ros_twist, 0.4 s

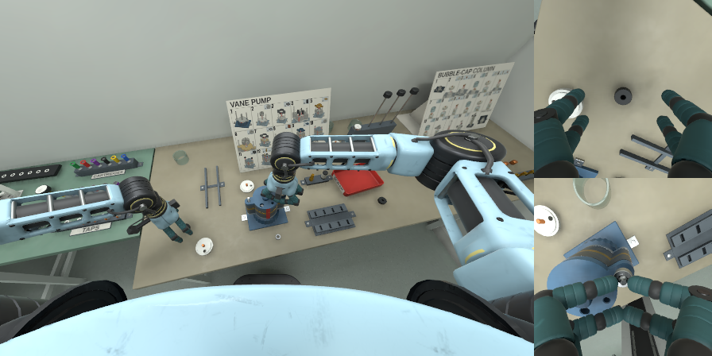R 381 -45 927, -2 -1 -100, -31 -95 2, 8, tips 19 -12 109, 19 12 108, -19 6 108, -19 -6 108. L 321 308 849, 0 0 -100, 75 66 0, 89, tips 18 53 131, 19 -52 131, -19 -52 131, -19 52 132. Base. Head 0 57. Camera 123 1 1448, 54 0 -84, 0 -100 0

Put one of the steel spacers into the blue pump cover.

right_twist: {linear: {x: 0.000, y: 0.000, z: -0.012}, angular: {x: 0.00, y: 0.00, z: 0.00}}
right_gripper: {position: 0.000}
right_thumb: {thumb_x: 0.000, thumb_y: 0.000, thumb_z: 0.000}
right_index: {index_x: 0.000, index_y: 0.000, index_z: 0.000}
right_middle: {middle_x: 0.000, middle_y: 0.000, middle_z: 0.000}
right_ring: {ring_x: 0.000, ring_y: 0.000, ring_z: 0.000}
left_twist: {linear: {x: 0.000, y: 0.000, z: 0.000}, angular: {x: 0.00, y: 0.00, z: 0.00}}
left_gripper: {position: 0.089}
left_thumb: {thumb_x: 0.000, thumb_y: 0.000, thumb_z: 0.000}
left_index: {index_x: 0.000, index_y: 0.000, index_z: 0.000}
left_middle: {middle_x: 0.000, middle_y: 0.000, middle_z: 0.000}
left_ring: {ring_x: 0.000, ring_y: 0.000, ring_z: 0.000}
cmd_vel: {linear: {x: 0.000, y: 0.000}, angular: {z: 0.000}}
head: {pan: 0.00, tilt: 0.00}
